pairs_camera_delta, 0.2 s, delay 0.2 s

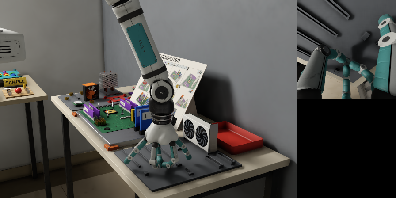R 40 211 1117, 0 96 29, 17 29 -94, 14, tips 0 -15 132, 100 -32 139, 9 12 132, -9 12 132, -105 -34 136. Base. Camera 555, 0 -96 -29

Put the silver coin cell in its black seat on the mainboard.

position x=-10 y=-74 z=-8 rotation rx=-0.2 ry=-2.8 rz=-0.4 grip=-14 thumb thumb_x=+0 thumb_y=+5 thumb_z=-4 index index_x=-8 index_y=+2 index_z=+5 middle middle_x=-3 middle_y=-4 middle_z=-3 ring ring_x=+3 ring_y=-4 ring_z=-3 little little_x=+8 little_y=+3 little_z=+6 | base forward=+0 left=+0 turn_left=+0.0
